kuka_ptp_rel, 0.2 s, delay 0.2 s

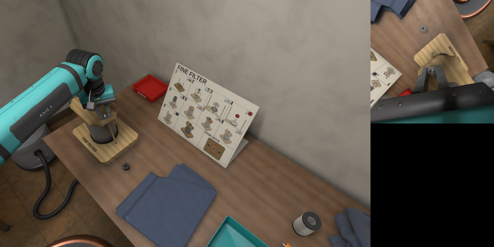R joints -11 -5 96 0 89 -42, 600 109 1043, 0 1 -100, -80 60 0, 19. Base. Camera 281 -432 1654, 56 33 -76, 52 -85 1

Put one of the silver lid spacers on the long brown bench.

PTP_REL {A1 0.19, A2 -0.71, A3 -1.15, A4 -0.39, A5 1.52, A6 2.04}
GRIP(0.0)
